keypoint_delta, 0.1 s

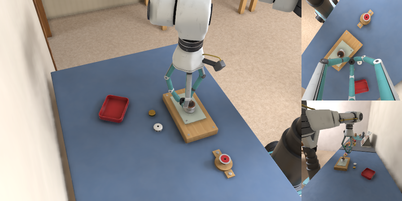R 99 636 570, 1 100 0, -86 1 -52, 15, tips 0 -14 199, 12 7 199, -12 8 200. Camera 759, 0 75 67, 100 0 0

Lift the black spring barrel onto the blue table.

R473527463486500492511500507t500512496i487492495m514491495
